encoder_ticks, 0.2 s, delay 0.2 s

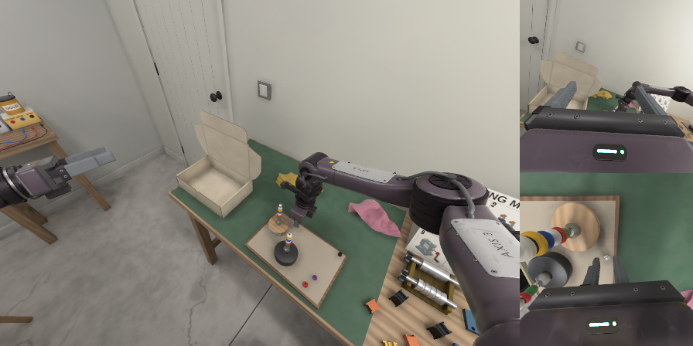R joints 78 25 -103 64 -67 -2 -102, 568 -162 874, 3 2 -100, 79 -62 1, 24. L joints -8 48 44 115 -64 25 -99, 490 329 1270, 69 -72 -7, -65 -66 37, 110. Torso joints 822. Base. Camera 139 0 1538, 73 -2 -69, -3 -100 0
2938,2328,878,2776,1282,2023,891,24,1955,2590,2552,3357,1316,2335,923,110,822,0,0,2048

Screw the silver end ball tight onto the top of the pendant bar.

2935,2301,867,2736,1274,2036,871,24,1955,2590,2552,3357,1316,2335,923,110,822,0,0,2048
